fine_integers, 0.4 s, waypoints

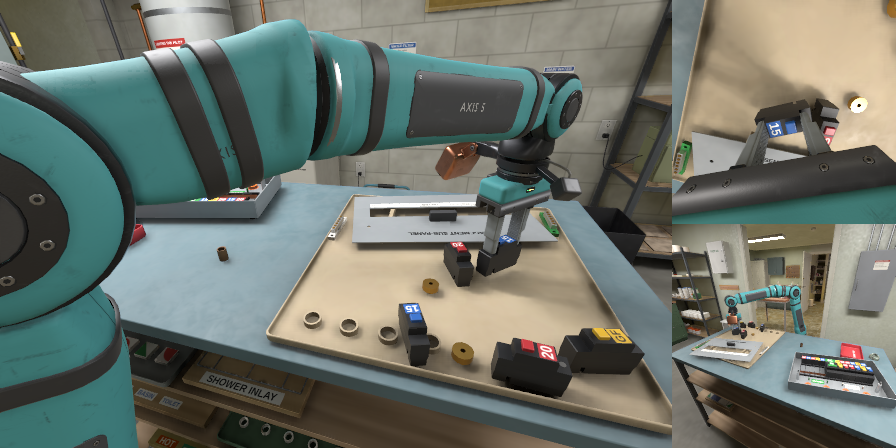R 715 -207 963, 0 1 -100, -89 45 0, 44. Base. Camera 191 -280 1268, 66 57 -49, 63 -78 -6
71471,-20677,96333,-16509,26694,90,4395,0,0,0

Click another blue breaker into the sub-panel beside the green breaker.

70852,-16185,104148,-16476,26794,84,3419,4,84,0
